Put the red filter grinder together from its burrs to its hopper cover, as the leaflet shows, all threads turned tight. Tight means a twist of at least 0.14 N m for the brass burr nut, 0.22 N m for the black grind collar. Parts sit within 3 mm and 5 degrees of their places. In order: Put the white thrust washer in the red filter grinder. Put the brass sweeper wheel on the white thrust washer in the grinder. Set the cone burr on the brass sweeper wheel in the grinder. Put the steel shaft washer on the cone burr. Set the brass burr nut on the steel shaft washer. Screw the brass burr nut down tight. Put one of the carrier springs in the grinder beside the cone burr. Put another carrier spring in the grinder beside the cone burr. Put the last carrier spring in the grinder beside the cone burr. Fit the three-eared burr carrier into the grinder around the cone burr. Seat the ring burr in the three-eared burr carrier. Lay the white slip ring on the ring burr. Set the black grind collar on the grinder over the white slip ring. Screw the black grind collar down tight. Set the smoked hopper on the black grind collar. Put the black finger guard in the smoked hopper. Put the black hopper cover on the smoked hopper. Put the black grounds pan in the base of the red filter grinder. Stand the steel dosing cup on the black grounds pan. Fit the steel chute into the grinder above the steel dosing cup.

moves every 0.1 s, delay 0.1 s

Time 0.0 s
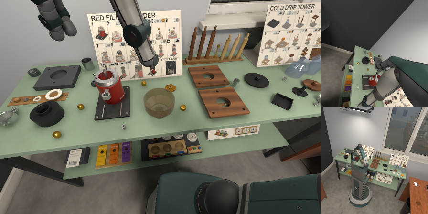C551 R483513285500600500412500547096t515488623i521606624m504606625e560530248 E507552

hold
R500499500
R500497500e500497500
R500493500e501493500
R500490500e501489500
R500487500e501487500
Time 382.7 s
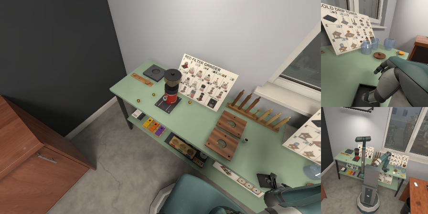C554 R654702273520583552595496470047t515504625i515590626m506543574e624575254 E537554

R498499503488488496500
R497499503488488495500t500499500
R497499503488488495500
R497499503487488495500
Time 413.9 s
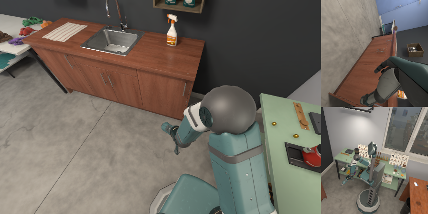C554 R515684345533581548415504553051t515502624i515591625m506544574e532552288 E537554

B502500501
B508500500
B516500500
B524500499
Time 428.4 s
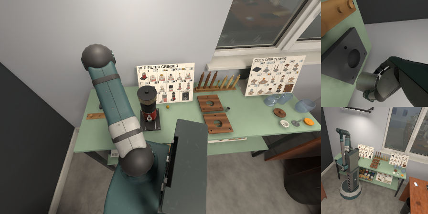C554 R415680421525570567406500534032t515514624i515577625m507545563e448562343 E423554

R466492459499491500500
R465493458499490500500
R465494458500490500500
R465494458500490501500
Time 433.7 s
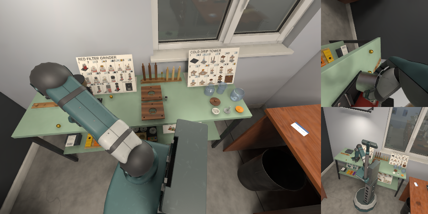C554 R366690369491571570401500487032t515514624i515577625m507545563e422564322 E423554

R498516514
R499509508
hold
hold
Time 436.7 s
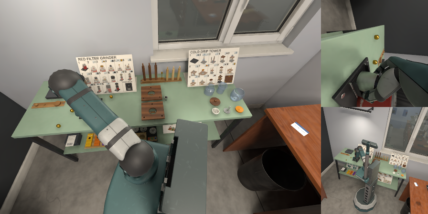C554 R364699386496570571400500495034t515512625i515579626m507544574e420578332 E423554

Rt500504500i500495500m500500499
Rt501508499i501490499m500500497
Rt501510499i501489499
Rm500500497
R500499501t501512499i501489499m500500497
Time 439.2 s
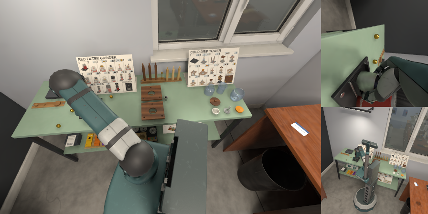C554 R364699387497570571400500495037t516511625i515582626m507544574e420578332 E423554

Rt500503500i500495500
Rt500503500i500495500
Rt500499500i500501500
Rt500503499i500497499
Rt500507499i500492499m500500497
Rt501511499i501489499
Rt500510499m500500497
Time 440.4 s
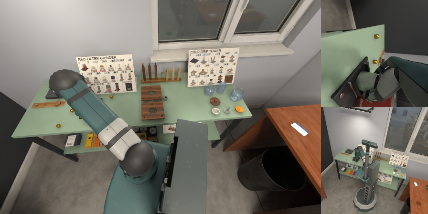C554 R364699387497570571400500495032t515514624i515578626m507544570e420578332 E423554

Rt500495500i500505500
Rt500494500i500507500m500500501
Rt500497500i500505500m500500502
Ri500502500m500500502
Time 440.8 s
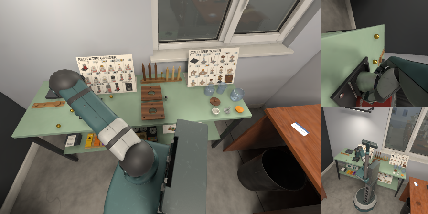C554 R364699387497570571400500495040t515509624i515583626m507544572e420578332 E423554

Rm500500502
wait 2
R501500500
R502500500t500505500i500496500
hold
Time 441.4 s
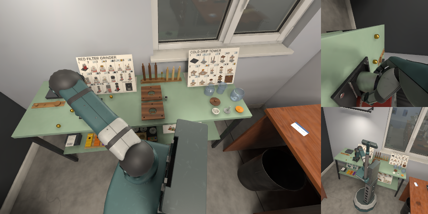C554 R364699387497570571400500495042t515508624i515585626m507544574e420578332 E423554

Rt500505500i500496500
Rt500504500i500496500
Rt500504500i500495500
Ri500495500
Rt500501500i500498500
Rt500505500i501495499m500500499
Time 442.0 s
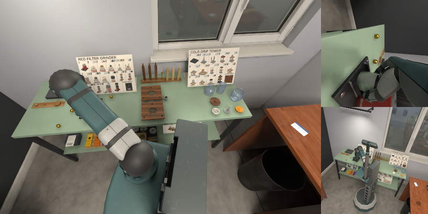C554 R364699387497570571400500495033t515514624i515579626m507544574e420578332 E423554

Rt500509499i501491499m500500497
Rt500510499i501490499
Rt501511499i501489499m500500497
R500499500t501511499i501488499m500500497
Rm500500497
R499499500m500500497
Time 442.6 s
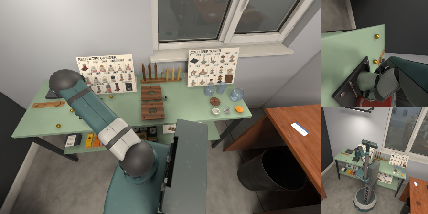C554 R364699387497570571400500495031t515515624i515578626m507544570e420578332 E423554

R499500500t500509499i500492499
R499501500t500503500i500497500m500500501
Rt500499500i500501500
Rt500497500i500503500
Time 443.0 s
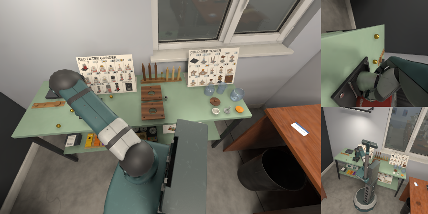C554 R364699387497570571400500495032t515514624i515578626m507544568e420578332 E423554

Rt500495500i500505500
Rt500494500i500507500m500500503
Rt500496500i500505500m500500504
hold
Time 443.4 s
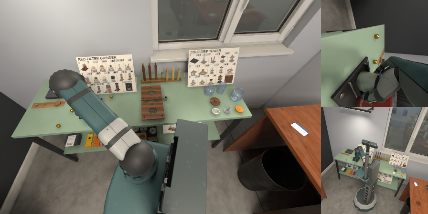C554 R364700387497570571400500495041t515509625i515585626m507544571e420578332 E423554

Rm500500502
Rm500500501
Rt500501500m500500501
Rt500501500
hold
R500499497
R502497487500498500500
R503493475500497500500
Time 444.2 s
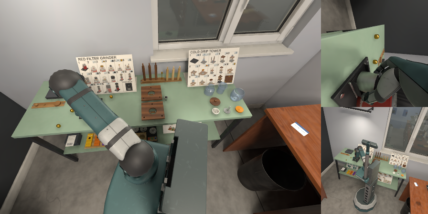C554 R364700387496570571400500495042t515508624i515586626m506544574e420578332 E423554

R503488467500496500500i500499500
R504483467500495500500
R504475480
R507469494499500500500
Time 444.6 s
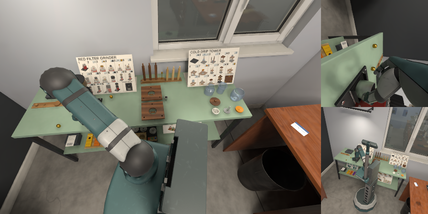C554 R365696376493570571400500490042t515508624i515585626m506544574e420571326 E423554

R519473505498504500500
R533480512497508500500
R544487516496511500500
R549491517496512500500t500505500i500496500
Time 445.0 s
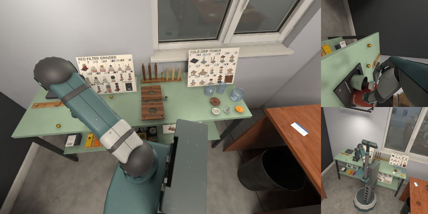C554 R371684374495571570400500493041t515508624i515585626m506544574e427560324 E423554

R551493518496513501500t500501500i500500499
R552494519496514501500t500505500i501496500m500500499
R553496520496514500500i500496500m500500501
R553497520496514500500i500495500
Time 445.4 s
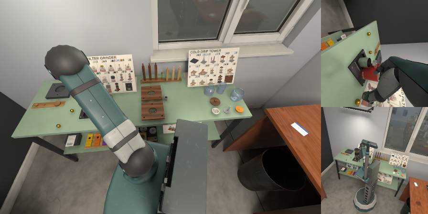C554 R395680381507576565401498513038t515511624i515583625m506544574e438554327 E423554

R553497520496515501500t500503500i500495500m500500501
R553498519496516501500t500504500i500496500
R554498519497516501500
R554498520497516501500t500501500
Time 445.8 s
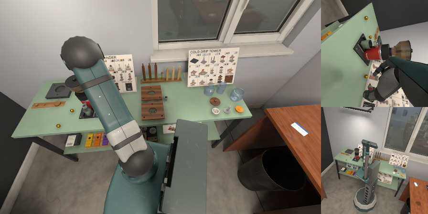C554 R418679389520580556406498535030t515515624i515577625m506544575e449550331 E423554

R554499520497516501500t500504499i500494499m500500499
R554499519497516502500t500499500i500499500
R555500519497517502500t500501500i500501500
R555500519497516502500
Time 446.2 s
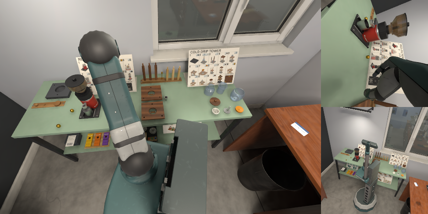C554 R440679396529583547417498556025t515518624i515573625m507544574e459549334 E423554

R555501520497516502500m500500501
R555501520497516502500
R555502519497516502500
R555504519497516502500
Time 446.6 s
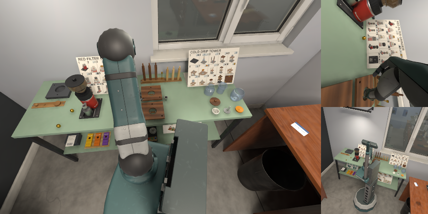C554 R463679404536587534433498575027t515518624i515575625m507544574e470549337 E423554

R555505519498516503500
R555506519498515502500
R554509518498514502500
R553513517498514503500
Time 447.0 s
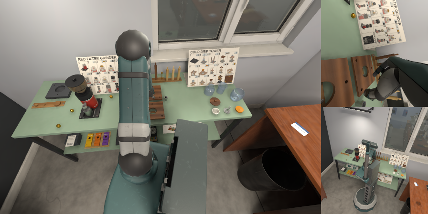C554 R486681411539590522452499588027t515518624i515576625m507544575e481552341 E423554

R550518516499513503500
R545523514499511502500
R531525509499507501500
R517523505500504500500
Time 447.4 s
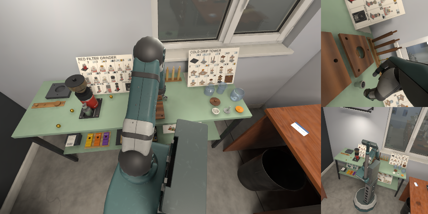C554 R504688417538592513469500595027t515518624i515576625m507544575e491560347 E423554

R507514503
hold
hold
R500500499500500500500
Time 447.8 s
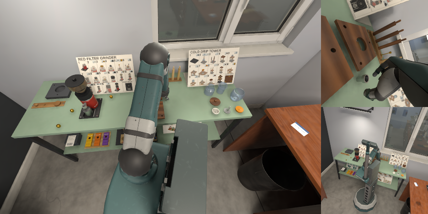C554 R511696419538592510474500596027t515518624i515576625m507544575e494566351 E423554

R500500500
hold
R498503502t500502500i500498500m500500499
R495509505500499500500t500507499i500494499m500500498
R495514506t500502500i500498500m500500499
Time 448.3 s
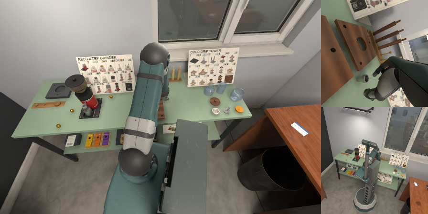C554 R511696419538592510473500596027t515518624i515575625m507544575e494566351 E423554

R496516503500499500500t500506499i500495499m500500499
R498512501t500501500i500499500m500500501
Rt500505499i500495499m500500499
Rt500498501i500502501m500500501
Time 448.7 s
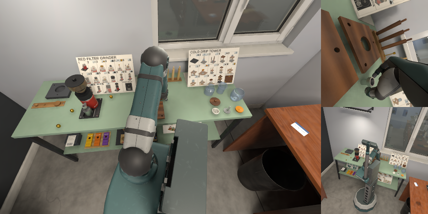C554 R509702421538592511472500596019t515523624i515570625m507544573e494571354 E423554

Rt500503501i500497501
hold
Rt500505500i500495500
Rt500505500i500494500
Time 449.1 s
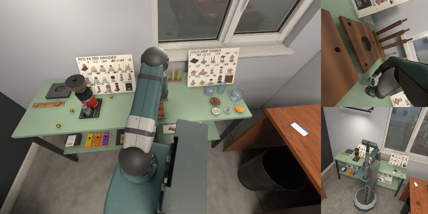C554 R509702421538592511472500596016t516525625i515569626m507544574e494571354 E423554

Rt500505500i500494500
Rt500502500i500499500
Rt500503499i501496499
Rt500507497i501492497m500500497
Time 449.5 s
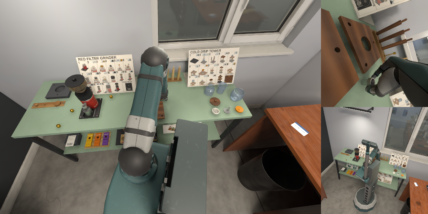C554 R509702421538592511472500596011t515528625i515566626m507544574e494571354 E423554

Rt500510497i501488497
Rm500500497
R500500500t501511497m500500497
Rm500500497
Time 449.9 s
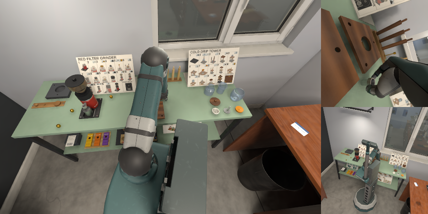C554 R509702421538592511472500596010t515529624i515564626m507544571e494571354 E423554

Rm500500497
R500498500
R499487500t501510498i502490497m500500497
R497474499500499500500
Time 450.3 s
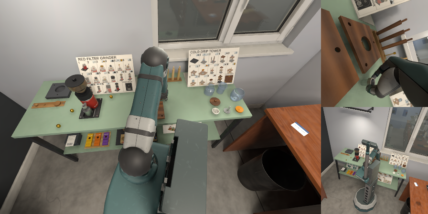C554 R509702421538592511472500596010t515529624i515564626m507544568e494571354 E423554

R489463496500498500500
R479459494500496500500m500500497
R468462492500494500500
R461467490500492500500
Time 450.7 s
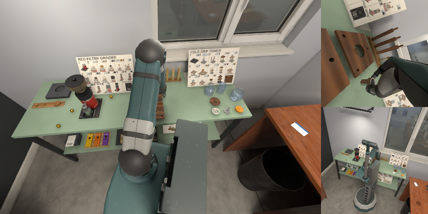C554 R504688420538592513469500595010t515529624i516564626m507544565e490560347 E423554

R457472489500491500500m500501499
R454477487499490500500
R452481487499490500500
R450482487500490500500
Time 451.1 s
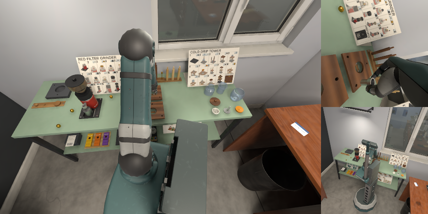C554 R486675415536592517457500590011t515529624i516564626m507545563e481549338 E423554

R449485487500489500500
R448487486500489500500
R448488486499489501500
R447489487499489501500
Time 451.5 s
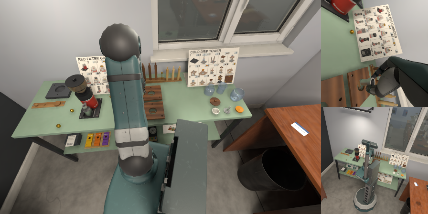C554 R465668409533592523443500582011t515529624i516564626m507545563e473543330 E423554

R447490486500488500500
R447491486500488500500
R446492486500488501500
R446493486500488501500
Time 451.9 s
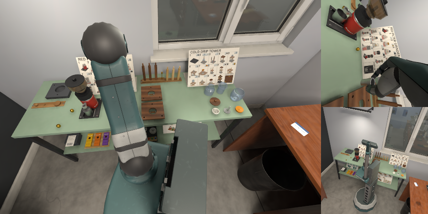C554 R444664404529592528429500571011t515529624i516564626m507545563e466541325 E423554

R447493485500488500500
R447493485500488500500
R446493485500489501500
R446494485500489501500
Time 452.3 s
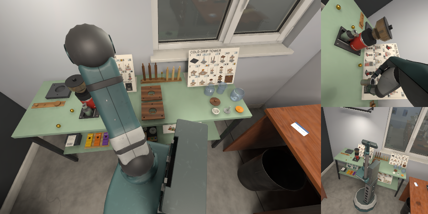C554 R424661399524592532419500559011t515529624i516564626m507545563e459540321 E423554

R446494486500489500500
R446495485499489500500
R447496485500490501500
R447497485500490501500
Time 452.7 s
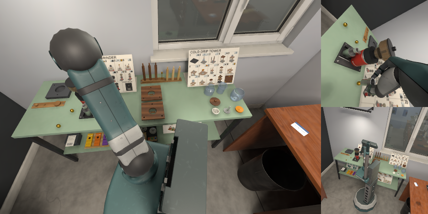C554 R402658393518592536410501544011t515529624i516564626m507545563e451541319 E423554

R447499485500491501500
R449503485500491501500
R459509487500493500500
R470516491500495500500
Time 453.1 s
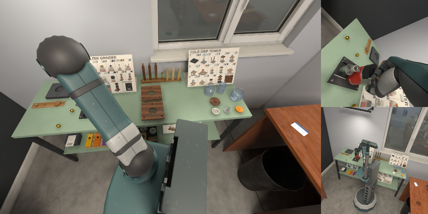C554 R377658387512592538405500530011t515529624i516564626m507545563e443545318 E423554

R481526497
R487533503500499501500
R487529507
R486520508
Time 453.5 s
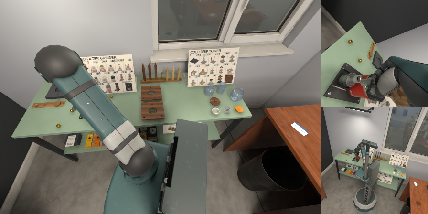C554 R368667385511592538403501525011t515529624i516564626m507545563e434553322 E423554

R491510505
hold
hold
hold
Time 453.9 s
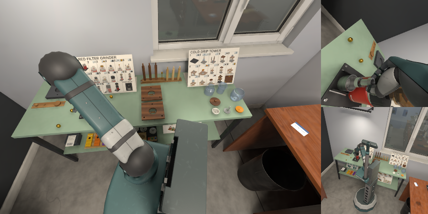C554 R364674388510592538403500525011t515529624i516564626m507545563e431558325 E423554

R499504500
R499509500
R500513500
R500514500t502511497
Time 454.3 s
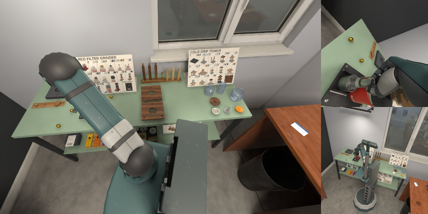C554 R363676388510592538403500525011t515529624i516564626m507545563e430559326 E423554

R500515500
R500515500t502508498i501493498
R500509500t500502499i500497499
Rt499499500i500501500
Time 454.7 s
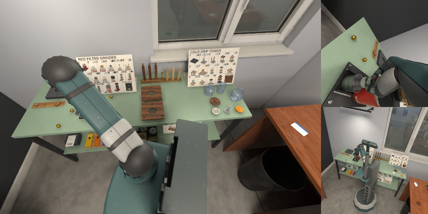C554 R363683388510592538403500525011t516529624i516564626m507545563e427563328 E423554

Rt499496500i500503500
Rt499495500i500504500
R500500500
Rt500498500i500503500m500499503
